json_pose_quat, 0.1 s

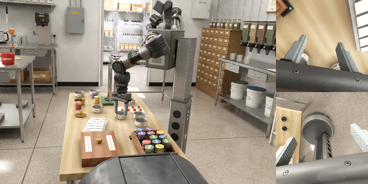R 318 -380 383, 0 0 -100, -48 -88 0, 110. L 99 579 117, 0 0 -100, 99 -17 0, 60. Base. Camera -540 1820 625, 38 -89 -26, -91 -41 6
{"right": {"position": [0.318, -0.380, 0.383], "rotation": [0.000, -0.969, 0.247, 0.001], "gripper": 0.110}, "left": {"position": [0.099, 0.579, 0.117], "rotation": [0.001, -0.763, -0.646, 0.000], "gripper": 0.060}, "base": [0.000, 0.000, 0.000]}

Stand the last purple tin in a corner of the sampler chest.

{"right": {"position": [0.319, -0.380, 0.383]}, "left": {"position": [0.150, 0.555, 0.117], "rotation": [0.001, -0.767, -0.642, -0.001]}}
